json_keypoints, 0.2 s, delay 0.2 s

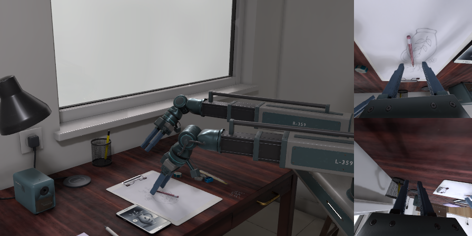R 715 -387 61, 64 32 -70, -57 80 -16, 23. L 656 -93 21, 43 -26 -86, 52 86 0, 50. Camera 626 1094 608, -3 -96 -27, -100 2 1
{"right": {"points": [638.0, -425.3, 144.1, 727.7, -404.3, 64.2, 703.0, -369.8, 57.2]}, "left": {"points": [604.1, -62.1, 124.7, 674.3, -63.3, 21.3, 638.2, -123.1, 21.1]}}

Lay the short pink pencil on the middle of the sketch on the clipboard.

{"right": {"points": [638.0, -425.2, 143.6, 727.7, -404.2, 63.9, 703.1, -369.7, 56.9]}, "left": {"points": [593.4, -55.2, 130.9, 672.1, -61.7, 34.0, 636.0, -121.4, 33.8]}}
